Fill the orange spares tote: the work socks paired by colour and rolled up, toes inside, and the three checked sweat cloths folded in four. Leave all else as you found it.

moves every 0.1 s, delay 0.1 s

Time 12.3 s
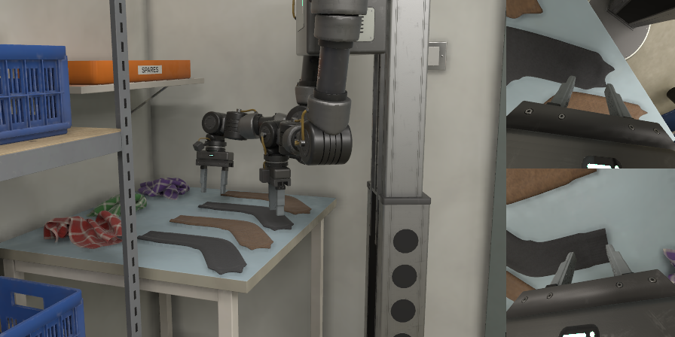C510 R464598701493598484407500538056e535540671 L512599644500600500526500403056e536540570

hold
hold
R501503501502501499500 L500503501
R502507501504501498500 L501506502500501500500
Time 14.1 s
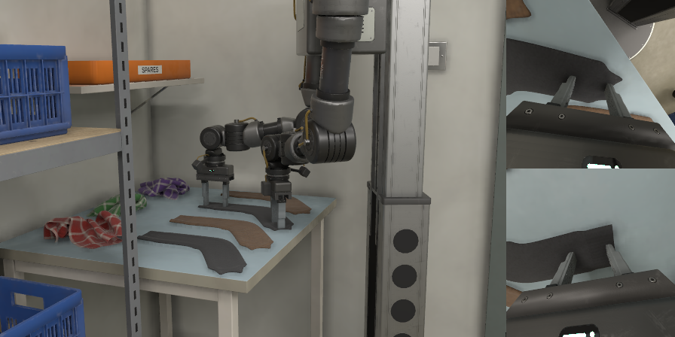C510 R466608703500600500408500538055e541541685 L513608646499600500522500402054e538539574

R500502500500500500497 L500501499500500499497
R500502500500500500497 L500501499500500499497
R501502500500500500497 L500501500500500500497
R501502500500500499497 L500501500500500500497
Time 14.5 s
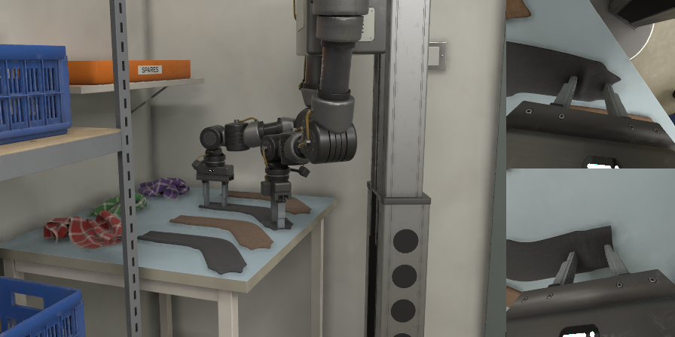C510 R466608703500600500408499538049e541541685 L513608646500600500522500402048e538539574

R500502500500500499497 L500501500500500500497
R500502500500500500497 L500501499500500500497
R500502500500500500497 L500501500500500500497
R501502500499500500497 L500501500499500500497
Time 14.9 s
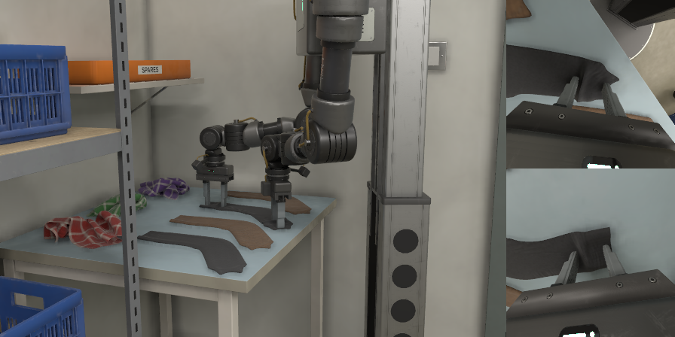C510 R466608702500600500408500538044e541541685 L513608646500600501522501402043e538540574

R500502500499500500497 L500501500499500500497
R500502500500500500497 L500501500500500500497
R500502500500500500497 L500501499500500500497
R500502500500500500497 L500501499500500500497
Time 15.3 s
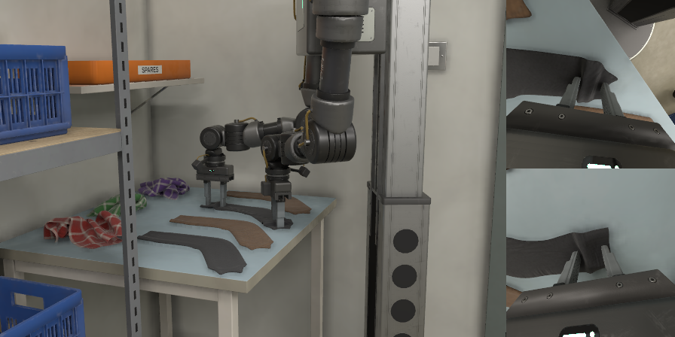C510 R466608702500600500408500538039e541541685 L513608646500600500522501402037e538539574

R500502500500500500497 L500501499500500500497
R500502500500500499497 L500501500500500500497
R500502500500500499497 L500501500499500500497
R500502500500500500497 L500501500499500500497
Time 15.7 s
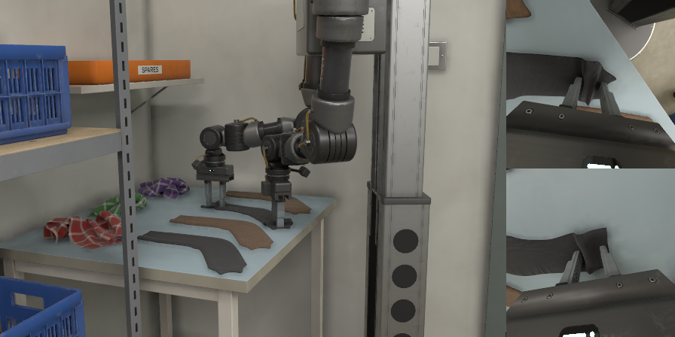C510 R466608702500600500408500538033e540541685 L513608646500600501522501402032e538540574

R500502500500500500497 L500501500500500499497
R501502500500500500497 L500501499500500499497
R501502500500500500497 L500501499500500500497
R500502501500500500497 L500501499500500500497
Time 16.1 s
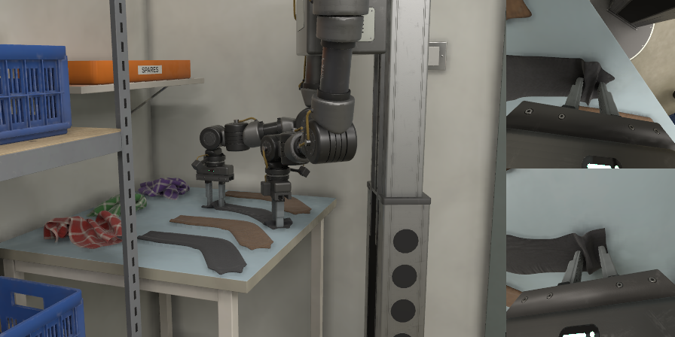C510 R466608702500600500408500538028e540541685 L513608646500600500522500402027e538539574

R500502501500500500497 L500501500500500500497
R500502501500500500497 L500501500499500500497
R500502500500500500497 L500501500499500500497
R500502500500500500497 L500501500500500500497
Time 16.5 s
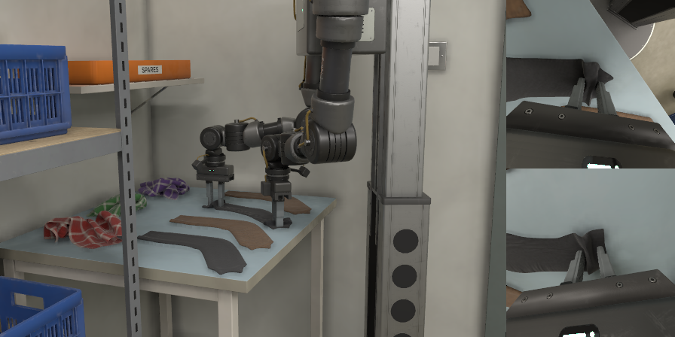C510 R466608702500600500408500538023e541541685 L513608646500600500522500402022e538539574

R500502500500500500497 L500501499500500500497
R500502501500500500497 L500501499500500500497
R500502501500500499497 L500501499499500500497
R500502501500500499497 L501501500500500499497
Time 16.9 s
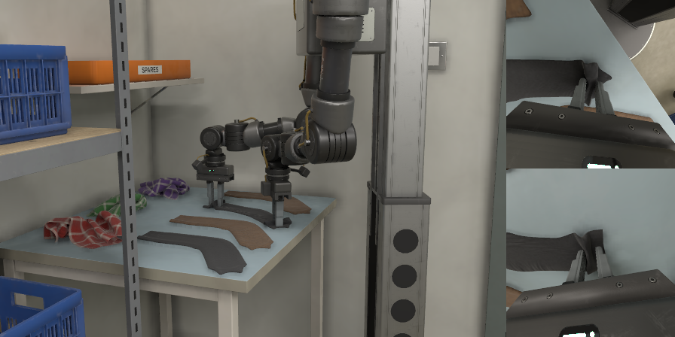C510 R466608702500600500408500538019e541541685 L513608646499600500522501402017e538539574

R500502500500500500497 L500501500500500499497
R500502500500500500497 L500501500500500500497
R500502500500500500497 L500501499499500500497
R500502501500500500497 L500501499499500500497
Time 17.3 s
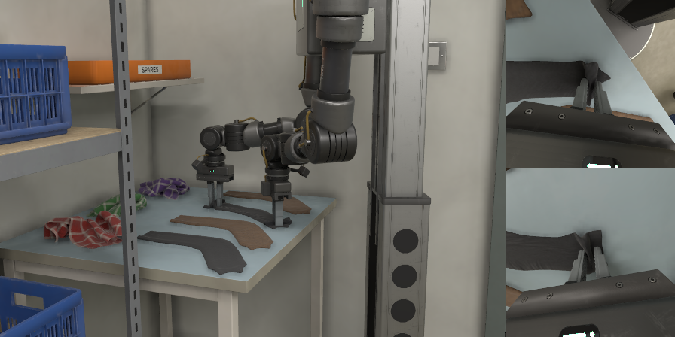C510 R466608702500600500408500538014e541541685 L513608646500600501522501402012e538539574

R500502501500500500497 L500501500500500500497
R500502501500500500497
L501501499500500500497
R500502501500500500497
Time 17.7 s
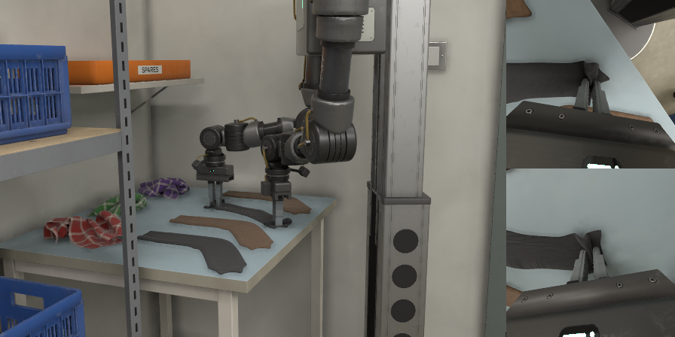C510 R466608702500600500408500538011e541541685 L513608646499600501522501402005e538539574

hold
R500502500500500500497
hold
hold
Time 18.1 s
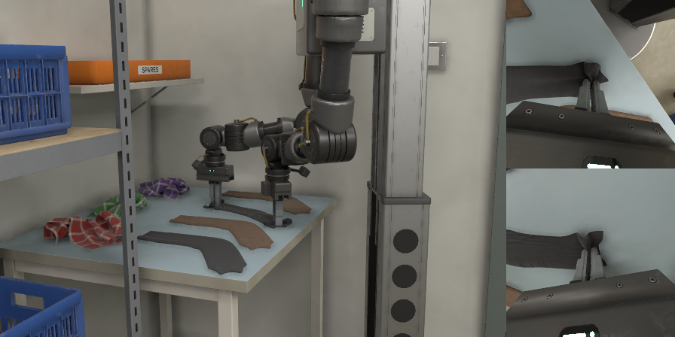C510 R466608702500600500408500538004e541541685 L513608646499600501522501402005e538540574

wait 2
R501495498 L499494499499500499504
R502488495 L498487499
R504477491 L496477500
R505469488 L495471499
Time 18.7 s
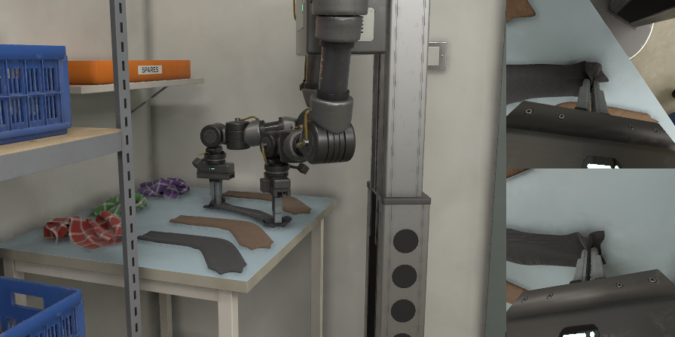C510 R467604700500600500408500538004e543541686 L512604646500600500522500402005e537540573

R505466485 L493467497
R503467483 L493467494500500500500
R498469480e499500503 L492469489
R494471477e493500502 L491471484
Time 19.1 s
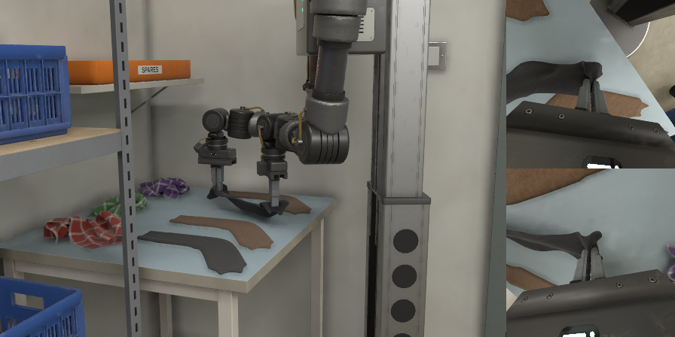C510 R468591694500600500408500538004e545541689 L509591643500600500522500402005e533540570

R491472476 L491472480
R491473477 L491473481
R493477481 L492478484
R495483485 L494484488
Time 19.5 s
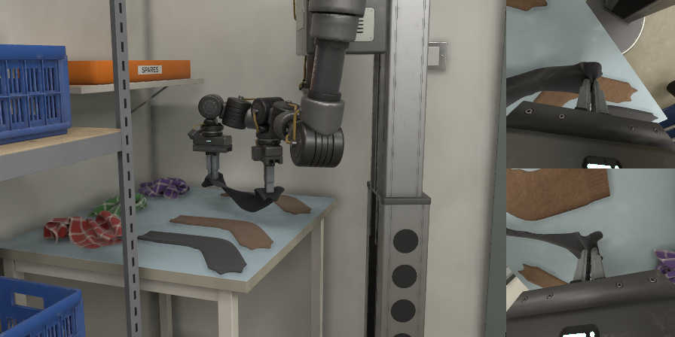C510 R465581685500600501408500538004e541541690 L506581636500600501522501402005e530540564

R497489491 L497490492
R498493494 L498493496
hold
hold
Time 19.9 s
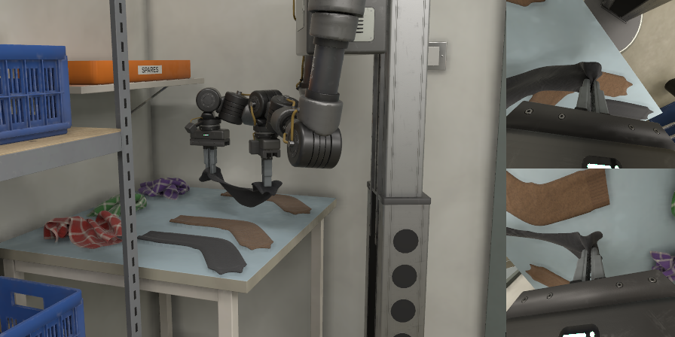C510 R464578682500600500408500538004e539541690 L505578634500600500522500402005e529540563

L500500500
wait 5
Re501500490
Re501500482
Re501500479
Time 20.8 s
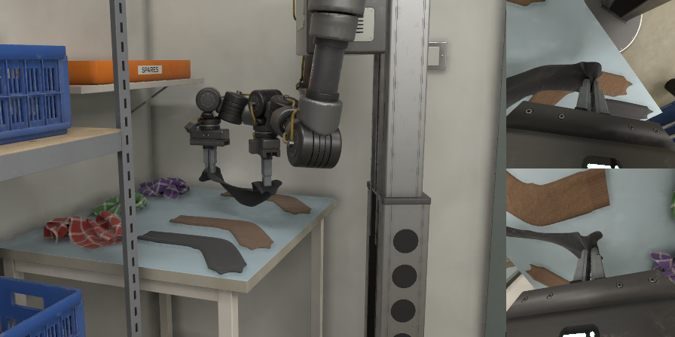C510 R464578683500600500408500538004e539541686 L505578634500600500522500402005e528540563

Re500500481 L500500499
R499500495 L498500495
R497500489501500501500 L496500488
R494500481501500503500 L493500479
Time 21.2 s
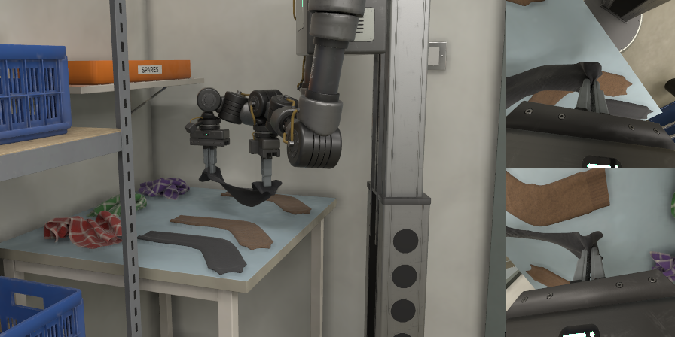C510 R464578681500600500408500538004e539541682 L504578633500600500522500402005e529540561

R492500474501500504500 L491500471
R491499470501500504500 L489500467
R490499469501500504500 L489500465
R490500469501500504500 L488500465
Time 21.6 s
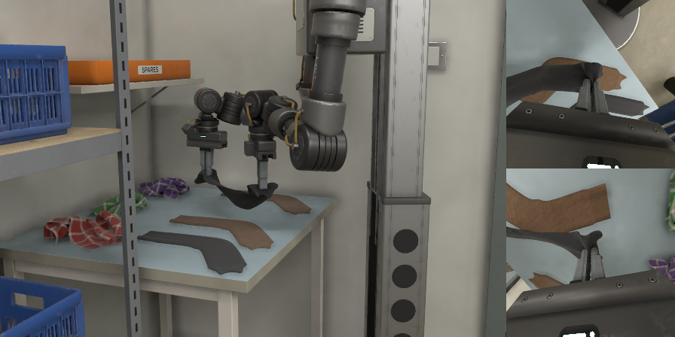C510 R460577671495600502408494538004e537541684 L501578622500600500522500402005e531541552

R490501469501500504500 L489501466
R490500469501500504500 L489501467
R491500469501500504500 L489500467
R490502468501500503500 L489503467
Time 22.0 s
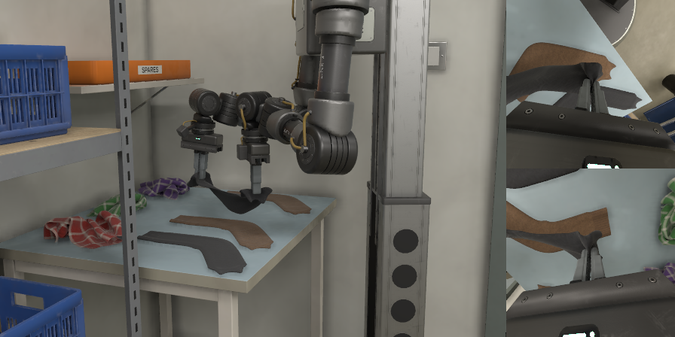C510 R457578661490599504408490538004e533541685 L497578610500600500522500402005e534541545

R490506469501500502500 L489507469
R490510469501499502500 L489511471
R490513469 L490513472
R490514469500500501500 L491515473
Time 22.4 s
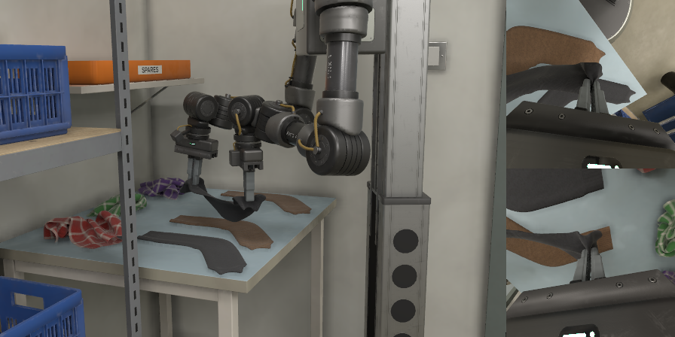C510 R453581647487599506408485537004e523539685 L492581597500600500522500402005e540540538

R490514469 L491515473
R490514469500500502500 L491515474
R490514470 L490515473
R489515471 L490516474
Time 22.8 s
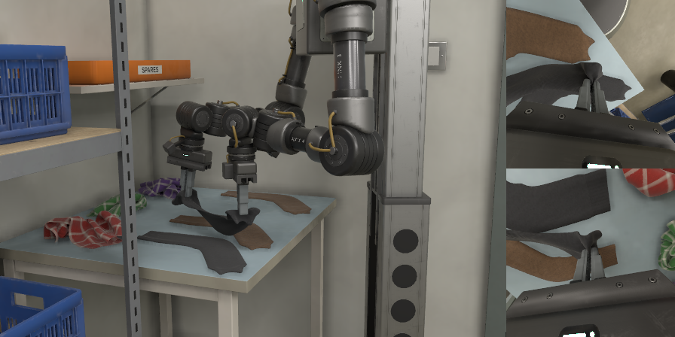C510 R449586637486599507409484538004e517538681 L489586587500600500522500402005e545539537

R489517472 L490518476
R488521476500500501500 L488522479
R488526481 L487526482
R487528485 L487528485
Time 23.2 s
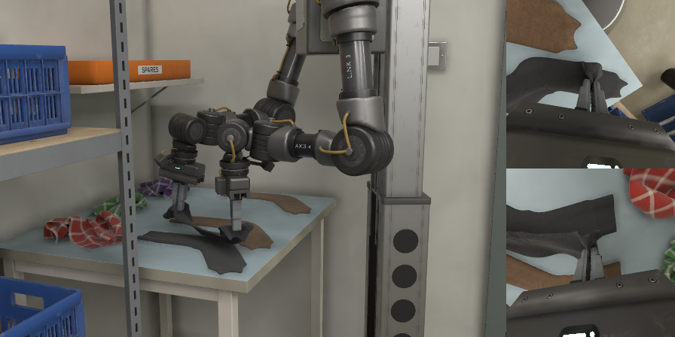C510 R444594625484599507409483538004e508534674 L484594577500600501522500402005e552540543

R488529486 L488529486
R489524488 L490525488
R492519491e485491489 L491520490
R494512494e487493495 L494512494
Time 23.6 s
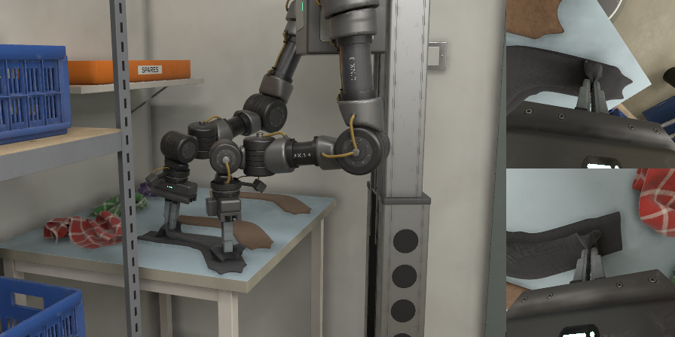C510 R440604620484599507409483538004e503531667 L480605572500600500522500402005e552541553

R497507497e491495498 L496507497
R498503498 L498503499
hold
L500500500
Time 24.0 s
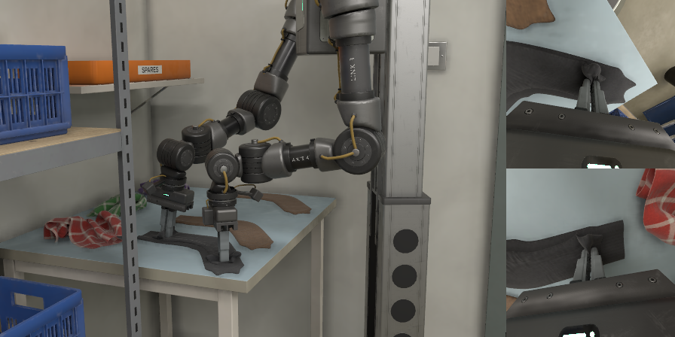C510 R438607618484598507409483538004e500529666 L478607571500600500522500402005e552541554

hold
hold
R499500501 L500499500
R498499501 L500498499
R497498501 L501497497
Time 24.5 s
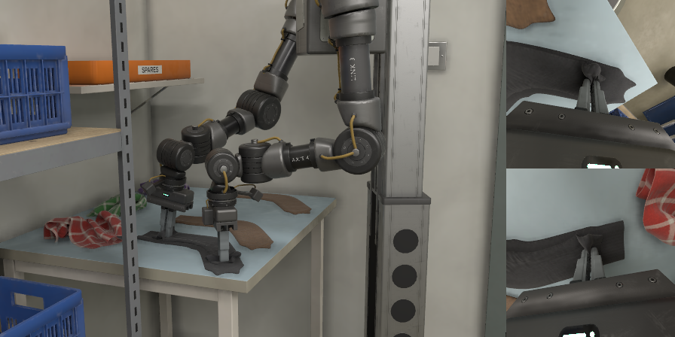C510 R438607618484598507409483538004e500529666 L478607570500600500522500402005e552541554

R496497502 L501497496
R496499502 L501500496
R496501502 L501502496
R496503501 L501503497
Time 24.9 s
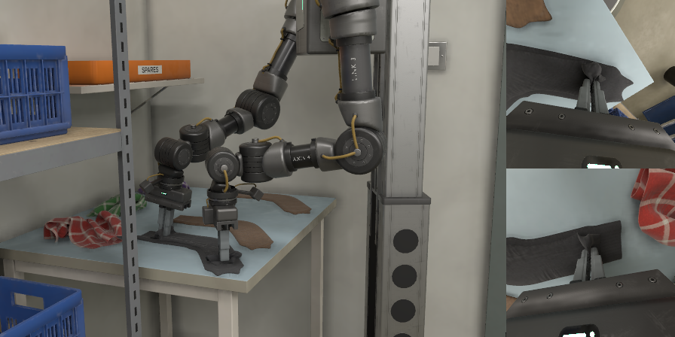C510 R437606619484599507409483538004e499529666 L479607569500600500522500402005e552541554

R497502501 L501502497
R498502501
L500501499
L500501500
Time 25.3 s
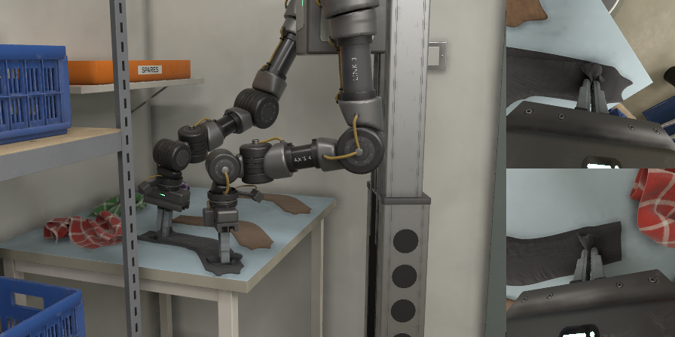C510 R436607619484599507409483538004e499528666 L479607568500600500522500402005e553541555

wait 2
R496500502500500500540 L501500496500500500540
R493499503500500500540 L502500493500500500540
R491499504500500500540 L502501491500500500540
R491499503500500500540 L502501491500500500531
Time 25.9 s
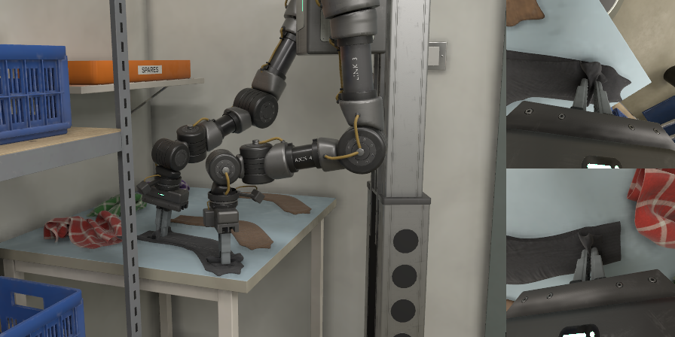C510 R434607620484599507409483538012e497528666 L479608566500600500522500402027e554540555

R491499503500500500531e498498497 L502500491
R492499503e498498497 L502500491
R496500502 L501500494
hold
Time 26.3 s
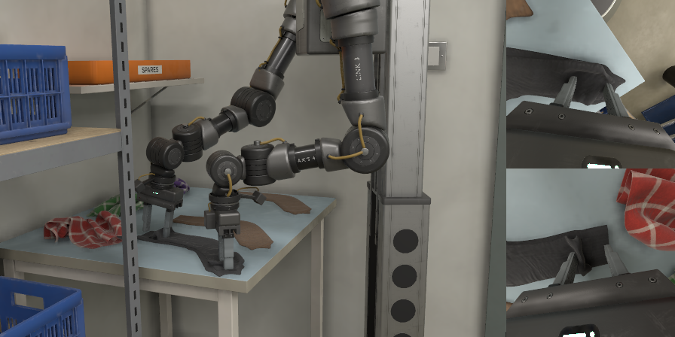C510 R431606621484599507409483538050e496527665 L480608563500600500522500402051e555540555

L500500500500500500497
L500500500500500500509
hold
hold
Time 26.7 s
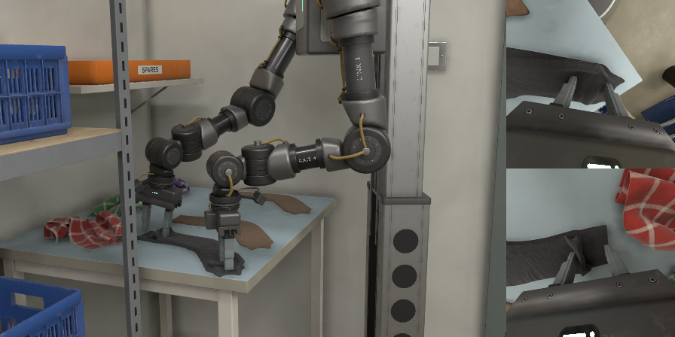C510 R431606621484599507409483538050e496527665 L480608563500600501522501402048e555540556

hold
hold
hold
R499493501 L500497500
R499484501e507505503 L500493500
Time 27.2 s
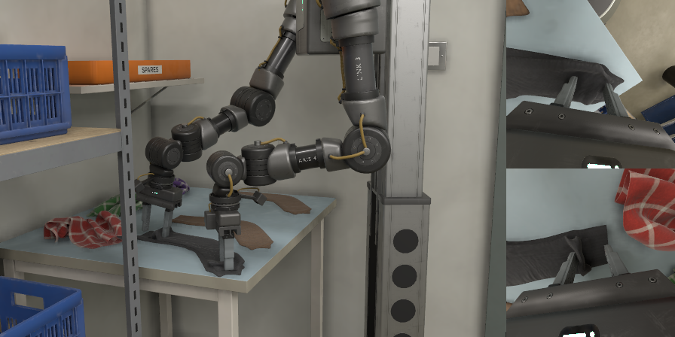C510 R431606622484599507409483538050e496527665 L480607563500600501522501402050e555540555

R500473501e510507504 L500488500
R503468502e512507505 L501486499499500501500
R506471514500500499500 L501487496499500505500
R510480526499500497500 L502490494498500509500
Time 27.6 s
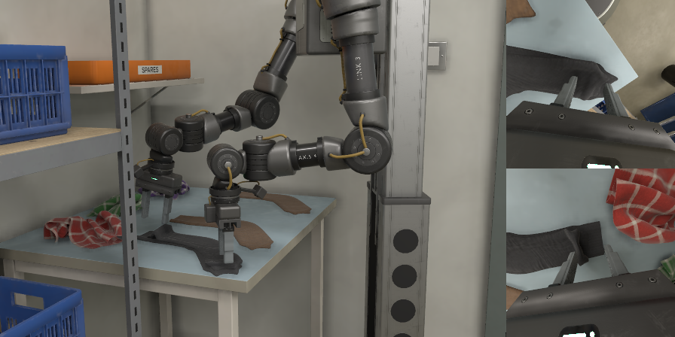C510 R431594623484599506409483538050e501530668 L480602562497600500522500402050e557540551

R513486535499500496500 L502493493498500511500
R514487537498500496500 L501493494497500512500
R513487537499500496500 L501493493497500512500
R513487536499500496500 L501493492497500511500
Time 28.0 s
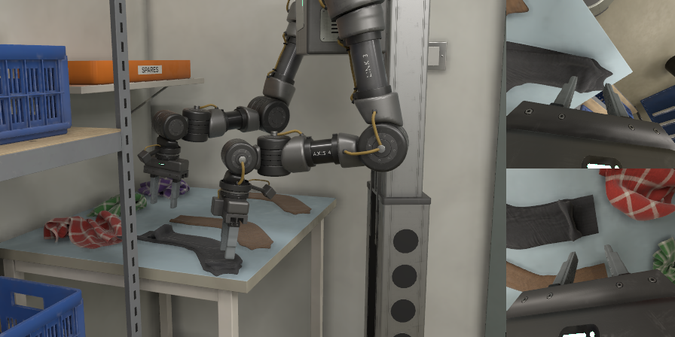C510 R436590635489599504408488538050e507534673 L481600560484599497522500402050e563539548

R513491536499500496500 L501496494498500508500
R513495536499500496500 L500498497
R514499538499500497500 L500499500500500502500
R514500539499500497500
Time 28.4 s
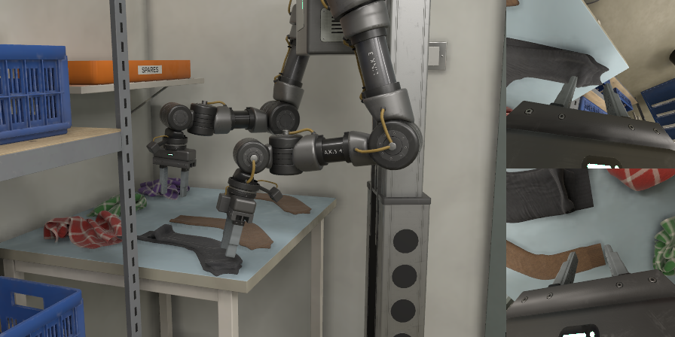C510 R441586649494600502408493538050e515537678 L481598558475597494522500402050e568537543

R514501539499500497500
R513500536499500496500
R511500530
R508500522500500498500
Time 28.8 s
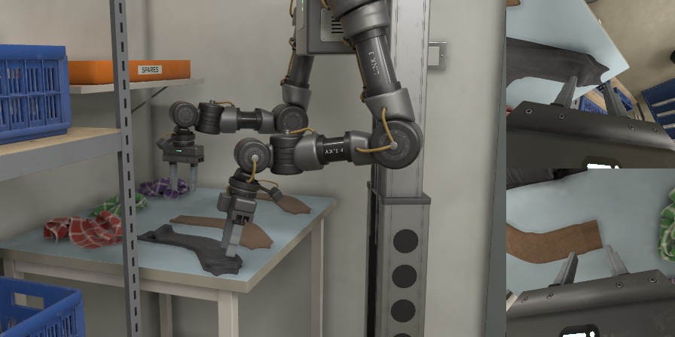C510 R446586664498600500407498538050e522539680 L481598558475597495522500402050e569537544

R506500514500500498500
R503500509
hold
hold
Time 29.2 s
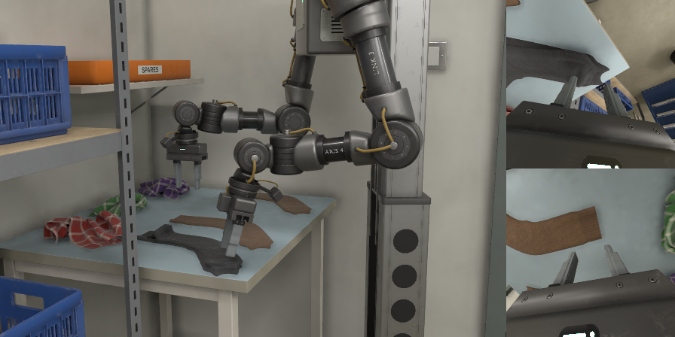C510 R448586670500600500407500538050e524540681 L481598558475597495522500402050e569537544

hold
L499503499501500499500
L499506499502500498500
L499511499504500497500
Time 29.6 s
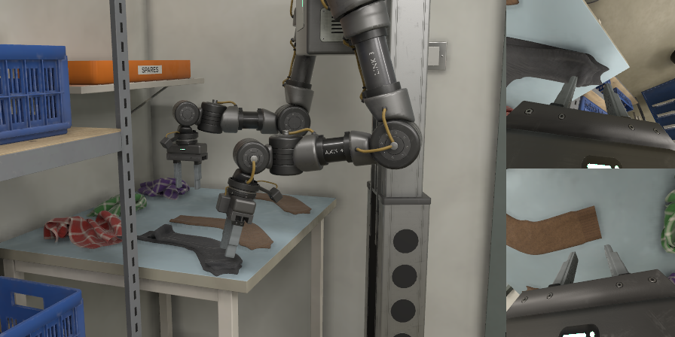C510 R448586669500600500407500538050e524540681 L481599558476597496522501402050e569537548

L499514499504500496500
L499516498505500496500
L498515498504500497500
L500513499503500498500
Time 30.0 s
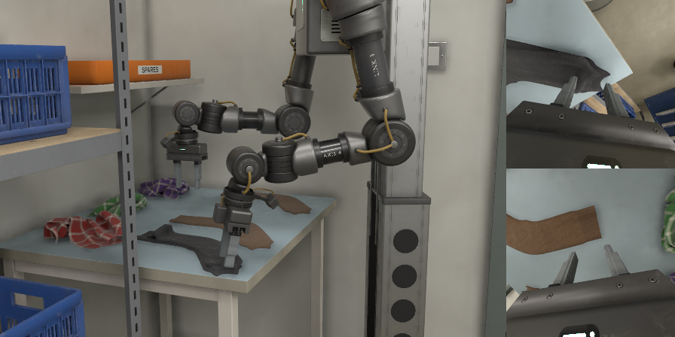C510 R448586670500600500407500538050e524540681 L480605557481598502522506403050e567537565

L500509499
R501500500 L500506500
L500503499
hold
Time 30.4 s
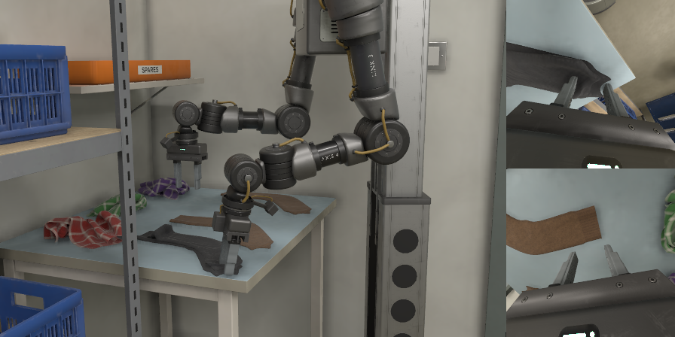C510 R448586669500600500407500538050e525540681 L480608557481598503522507403050e565537567

hold
hold
L500501500500500500497
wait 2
L500501500500500500497
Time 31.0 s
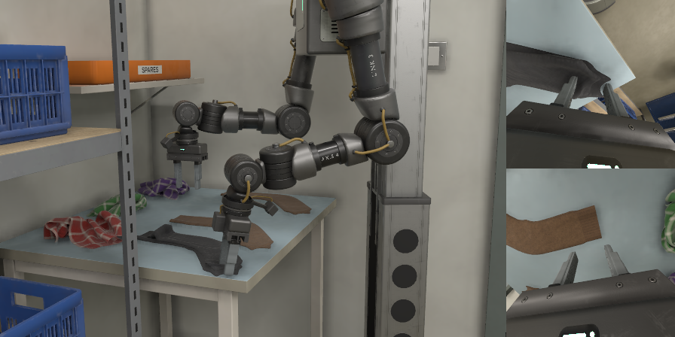C510 R448586670500600500407500538050e525540681 L480608557481598503522507403047e566537567

L500501500500500500497
hold
L501501500500500500497
hold
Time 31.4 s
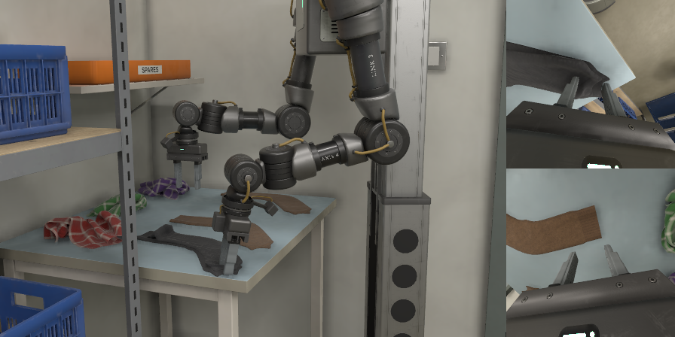C510 R448586670500600500407500538050e525540681 L480608557481598503522507403041e566537567

L500501500500500499497
L500501500
L500501500500500500497
hold
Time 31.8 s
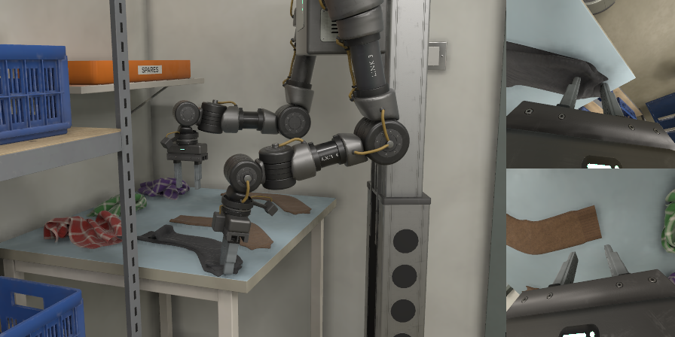C510 R448586670500600500407500538050e525540681 L480608557482598503522507403035e565538566

L500501500500500500497
hold
L500501500500500500497
hold
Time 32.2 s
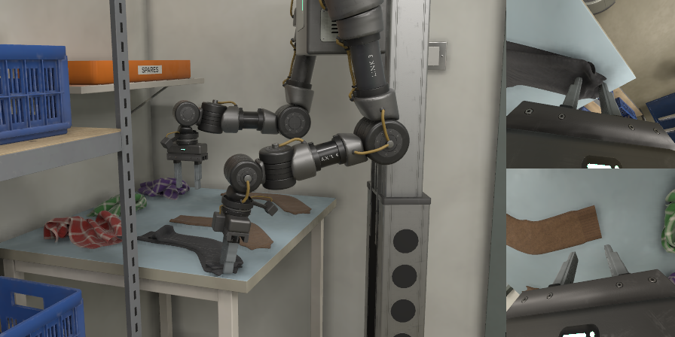C510 R448586670500600500407500538050e525540681 L480608557482598503522507403032e565538567

L501501499500500500497
hold
L501501499500500500497
L500501500
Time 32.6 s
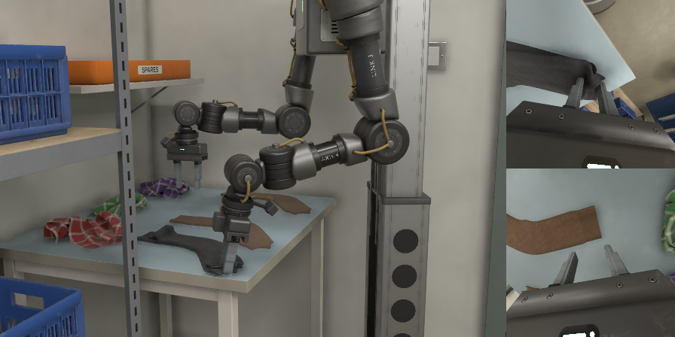C510 R448586670500600500407500538050e525540681 L480608557481598503522507403024e565537567

L500501500500500500497
hold
L500501500500500500497
hold
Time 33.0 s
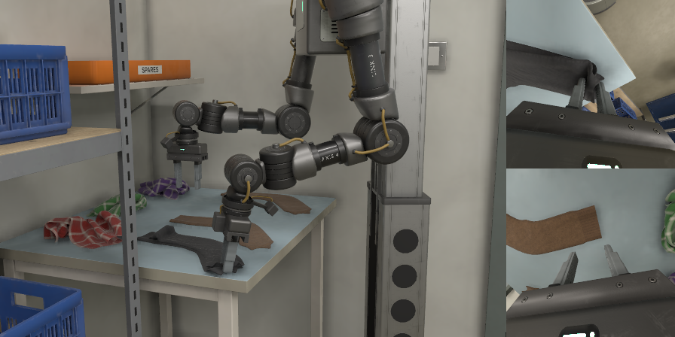C510 R448586670500600500407500538050e525540681 L480608557481598503522508403022e565537568

L500501499500500500497
hold
L501501499499500499497
hold
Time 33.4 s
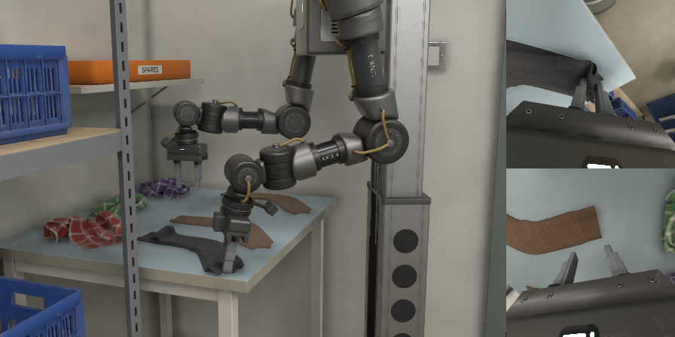C510 R448586670500600500407500538050e525540681 L480608557481598504522508403014e565537567

L501501500500500500497
L500501500
L500501500500500500497
hold
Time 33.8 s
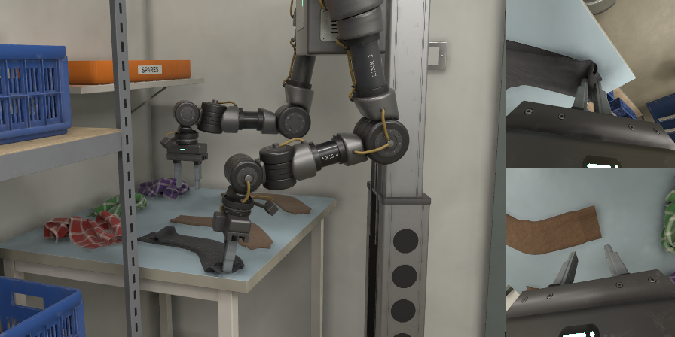C510 R448586669500600500407500538050e525540681 L480608557481598503522508403011e565537568

L500502500500500500497
L500502500500500500500
L501501500
hold
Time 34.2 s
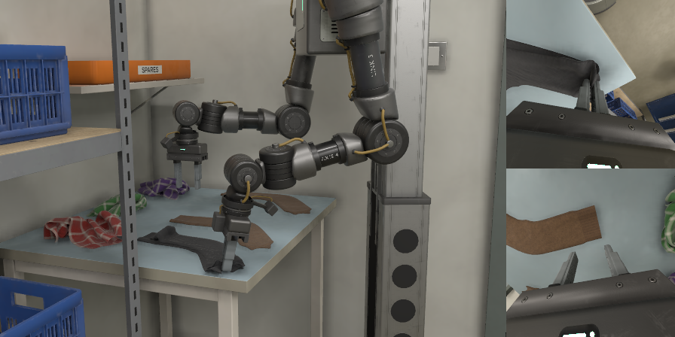C510 R448586670500600500407500538050e525540681 L480608557481598503522508403005e565537567

hold
L500501499500500500506
hold
hold
hold
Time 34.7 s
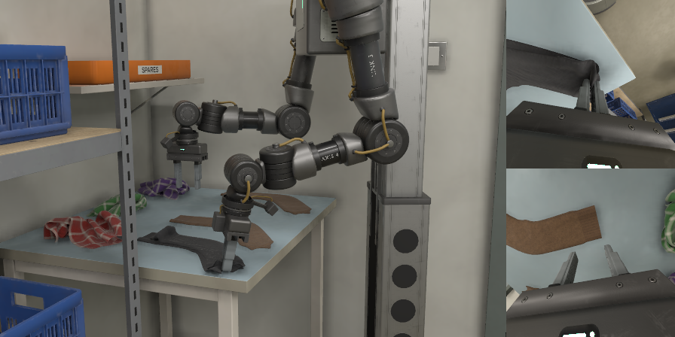C510 R448586670500600500407500538050e525540681 L480608557481598503522508403005e565537568

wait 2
L498498501496500501504
L498496503493500502500
L498493504490501502500e497502441
L498490507489501503500e481502436
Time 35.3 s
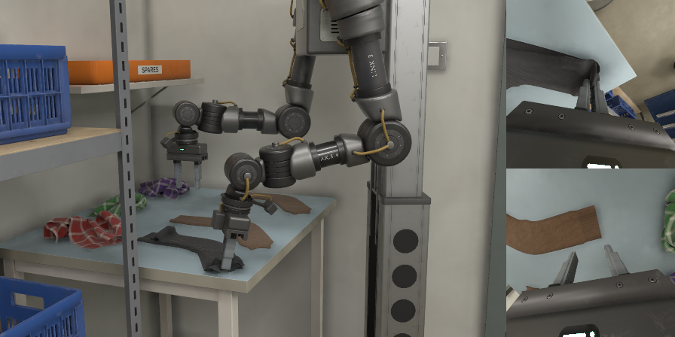C510 R448586670500600500407500538050e525540681 L480607558480598497522502402005e566538554

L498490508489501503500e465501435
L500492508490501502500
L501493506492500502500
L500493508493500501500e438496468
